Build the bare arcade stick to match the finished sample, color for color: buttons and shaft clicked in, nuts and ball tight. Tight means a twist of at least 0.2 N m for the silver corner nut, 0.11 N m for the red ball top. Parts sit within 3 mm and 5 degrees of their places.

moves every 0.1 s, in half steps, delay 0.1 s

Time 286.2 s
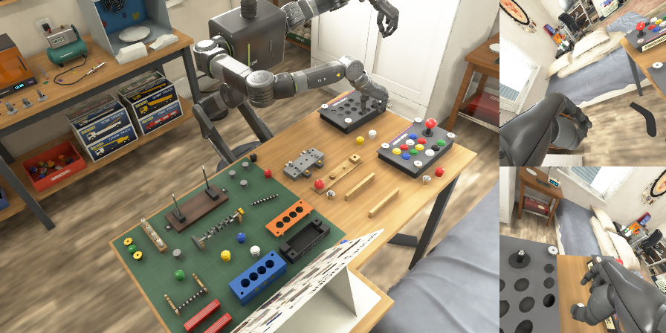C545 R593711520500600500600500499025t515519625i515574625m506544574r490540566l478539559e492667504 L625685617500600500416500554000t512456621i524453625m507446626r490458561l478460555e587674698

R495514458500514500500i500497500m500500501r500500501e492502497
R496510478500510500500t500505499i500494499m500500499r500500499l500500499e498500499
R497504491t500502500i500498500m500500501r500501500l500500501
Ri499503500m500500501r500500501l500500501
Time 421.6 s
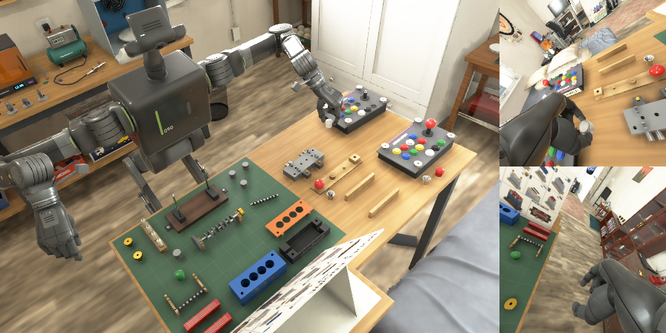C545 R374685372500600500538500407019t514523624i515571626m506543574r490541566l478539560e300668427 L552706508500600499413500550012t515471624i515433625m506456565r490458557l478459552e515669598

L552502583500476500500
L552504583500476500500
L551506585500478500500e464518524
L551508582501478498500t499493498i502508498r500499500l500499500e469520520
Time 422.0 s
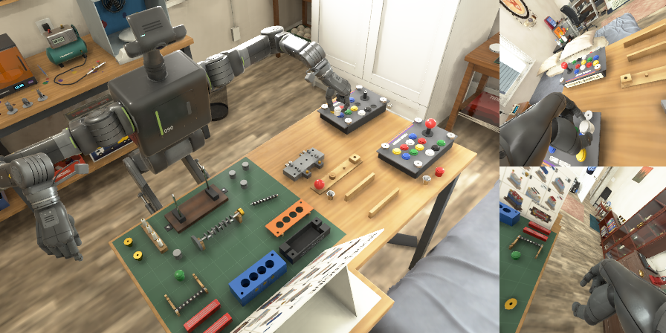C545 R374685372500600500538500407019t514523624i515571626m506543574r490541566l478539560e300668427 L562706526500600499406500535012t515471624i515433625m506456565r490458557l478459552e507674605

L550510580501476498500
L546514575503476499500
L537512559502478501500
L526508537500480500500
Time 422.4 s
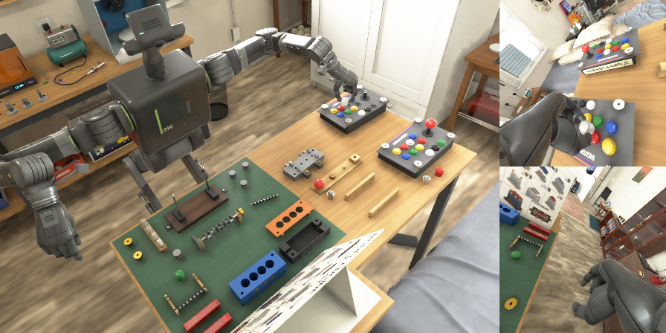C545 R374685372500600500538500407019t514523624i515571626m506543574r490541566l478539560e299667427 L572709542500600500402500520012t513472624i516434625m506456565r490457557l478458552e501676609

L514504519501486498500
L506502506501494498500
Lt502493499i500507499
hold
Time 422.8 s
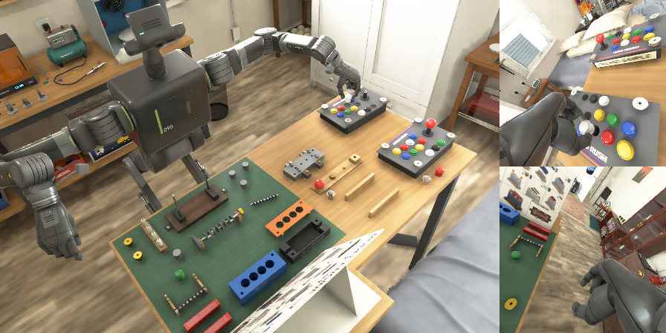C545 R374685372500600500538500407019t514523624i515571626m506543574r490541566l478539560e299667427 L576710548500600500400500510012t513472624i516434625m506456565r490457557l478458552e501676609

hold
hold
hold
L499500494
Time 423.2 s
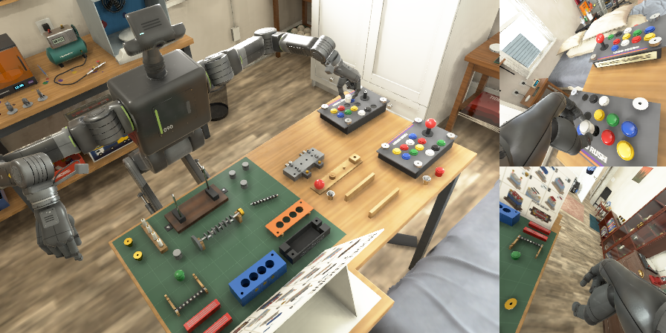C545 R374685372500600500538500407019t514523624i515571626m506543574r490541566l478539560e299667427 L576710548500600500400500510012t515471624i515433626m506456565r490457557l478458552e501676609

hold
L501500496
hold
hold
